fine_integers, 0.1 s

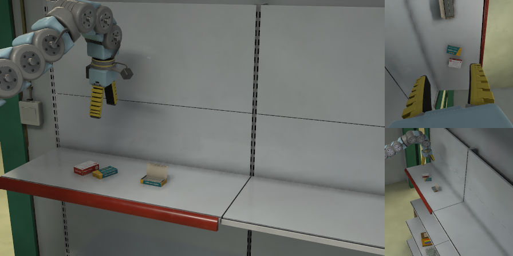R 750 -248 201, 11 12 -99, -99 -10 -12, 83. Base. Camera -401 -984 564, 89 35 -30, 37 -93 0
75008,-24752,20121,-22195,19861,7,8252,0,0,0

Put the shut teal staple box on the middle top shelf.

74969,-24844,18021,-23369,19065,-641,7449,2,1,1
